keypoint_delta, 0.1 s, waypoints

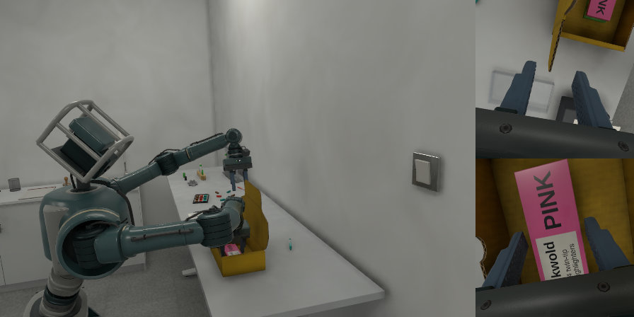R -48 576 1253, -8 93 36, 97 -1 26, 62. L -10 389 1439, 7 97 -25, -97 0 -26, 40. Base. Camera 615, -1 18 98, 100 5 0

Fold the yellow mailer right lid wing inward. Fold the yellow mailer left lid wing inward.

R501490500498499500498500500 L499500499502500502502500502 B500500500
